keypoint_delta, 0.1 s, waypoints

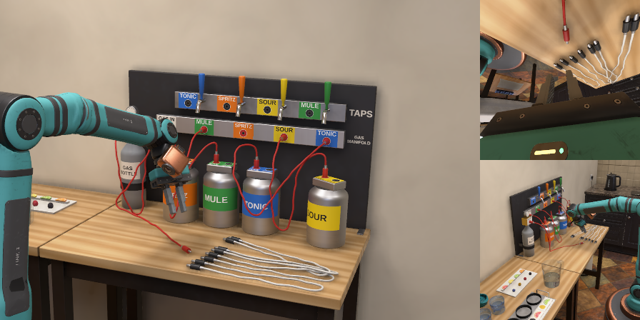R -162 577 1716, 27 87 -42, 80 3 59, 24. Camera 1493, 1 24 97, 100 -3 0

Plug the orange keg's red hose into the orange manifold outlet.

R481544496533463462533461462
